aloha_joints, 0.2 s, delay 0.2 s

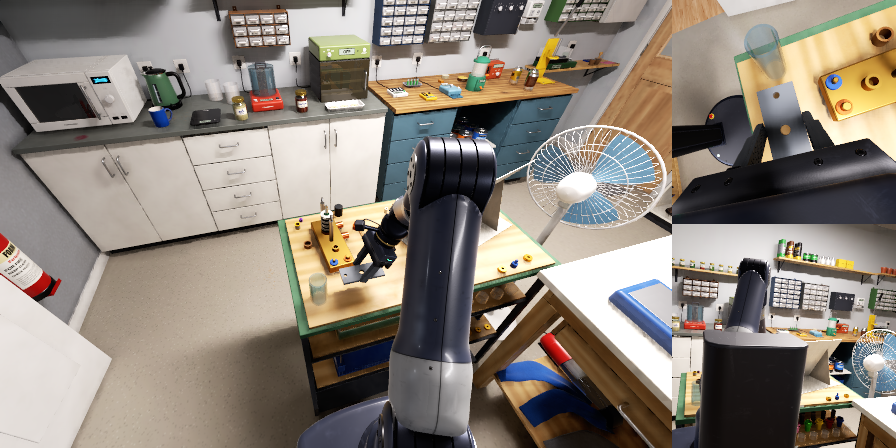R joints 22 47 86 30 62 50, 495 -68 106, -1 48 -88, 100 1 0, 53. Torso joints 578. Base. Camera 22 132 759, 71 -19 -68, -25 -97 0
[0.381, 0.815, 1.507, 0.522, 1.086, 0.874, 0.48, 0.578, 0.000, 0.000, 0.000]

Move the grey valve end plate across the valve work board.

[0.399, 0.928, 1.473, 0.529, 1.018, 0.810, 0.40, 0.578, 0.000, 0.000, 0.000]
